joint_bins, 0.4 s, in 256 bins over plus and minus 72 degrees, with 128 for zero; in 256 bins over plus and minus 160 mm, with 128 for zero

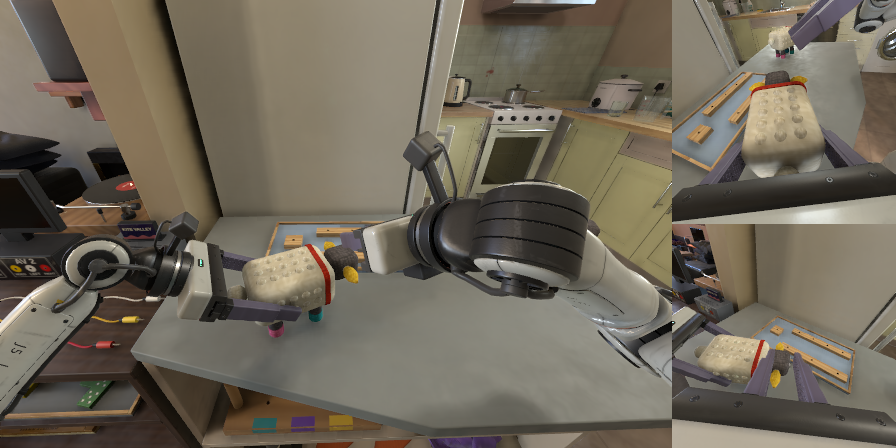R joints 62 39 -44 140 -141 99 56, 490 -121 209, 81 22 -54, 26 -97 0, 34. L joints 45 32 -37 104 -98 70 -28, 506 13 96, 20 -79 -58, -97 -26 1, 102. Torso joints 373. Base. Camera 158 -17 453, 83 -16 -54, -19 -98 0

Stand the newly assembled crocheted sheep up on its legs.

128 128 128 128 128 128 128 68 124 128 127 127 126 125 124 184 128 128 128 128
